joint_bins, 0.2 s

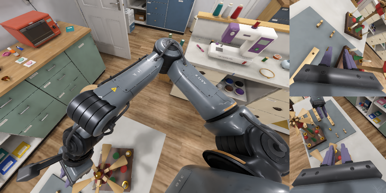R joints 98 15 -84 117 -50 1 -76, 334 178 314, -3 70 -72, 100 5 1, 23. L joints 14 122 -75 109 0 58 -109, 229 510 156, 23 -71 -67, -68 -61 41, 36. Torso joints 442. Base. Camera 208 -47 719, 37 -35 -86, -69 -72 0

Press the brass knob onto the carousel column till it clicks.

128 128 128 128 128 128 128 62 136 124 111 130 139 116 101 96 129 128 128 128
